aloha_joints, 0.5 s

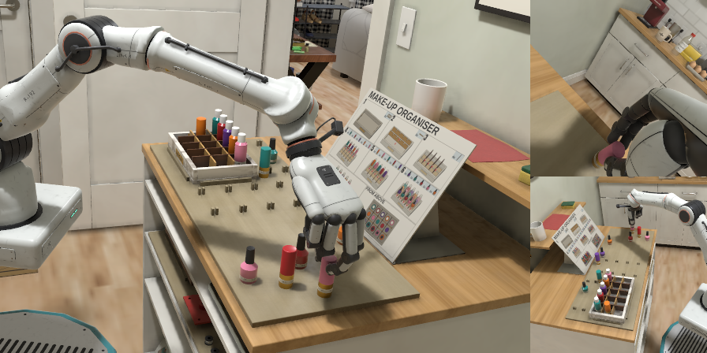R joints 14 38 64 -43 58 33, 801 -249 91, 0 0 -100, 64 -77 0, 19, tips 21 46 176, 34 86 178, 9 88 177, -14 57 90, -30 56 80. Torso joints 361. Camera 702 -1221 668, -3 92 -40, 99 7 8
[0.246, 0.667, 1.124, -0.753, 1.011, 0.583, 0.14, 0.021, 0.046, 0.176, 0.034, 0.086, 0.178, 0.009, 0.088, 0.177, -0.014, 0.057, 0.090, -0.030, 0.056, 0.080, 0.361]

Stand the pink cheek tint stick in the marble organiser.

[0.231, 0.616, 1.008, -0.758, 1.192, 0.440, 0.03, 0.022, 0.057, 0.173, 0.033, 0.080, 0.176, 0.009, 0.083, 0.176, -0.014, 0.058, 0.083, -0.030, 0.058, 0.075, 0.361]
